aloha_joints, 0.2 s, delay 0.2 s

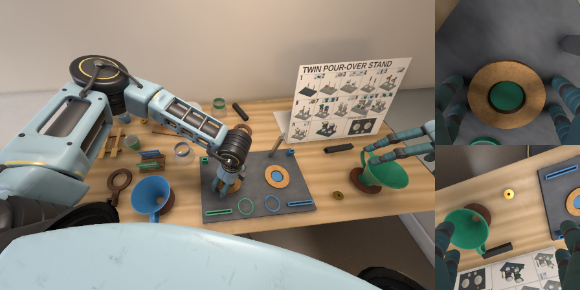R joints 84 88 -63 120 100 -108 -57, 364 -378 1021, 0 0 -100, 0 100 0, 112, tips 19 -66 131, 19 66 131, -19 66 131, -19 -66 131. L joints 92 19 -111 119 -99 72 74, 309 11 812, 0 1 -100, 89 -46 -1, 97, tips 18 56 131, 19 -57 132, -19 -57 131, -19 58 131. Torso joints 648. Base. Head 12 57. Camera 121 12 1334, 53 11 -84, 20 -98 0
[1.598, 0.324, -1.936, 2.078, -1.723, 1.251, 1.291, 0.87, 0.018, 0.056, 0.131, 0.019, -0.057, 0.132, -0.019, -0.057, 0.131, -0.019, 0.058, 0.131, 1.461, 1.540, -1.106, 2.087, 1.747, -1.880, -0.998, 1.00, 0.019, -0.066, 0.131, 0.019, 0.066, 0.131, -0.019, 0.066, 0.131, -0.019, -0.066, 0.131, 0.648, 0.000, 0.000, 0.000, 0.202, 1.001]

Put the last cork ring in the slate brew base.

[1.620, 0.333, -1.912, 2.091, -1.691, 1.271, 1.286, 0.71, 0.018, 0.047, 0.132, 0.019, -0.043, 0.134, -0.019, -0.044, 0.133, -0.019, 0.044, 0.134, 1.462, 1.541, -1.106, 2.087, 1.748, -1.880, -0.998, 1.00, 0.019, -0.066, 0.131, 0.019, 0.066, 0.131, -0.019, 0.066, 0.131, -0.019, -0.066, 0.131, 0.648, 0.000, 0.000, 0.000, 0.202, 1.001]
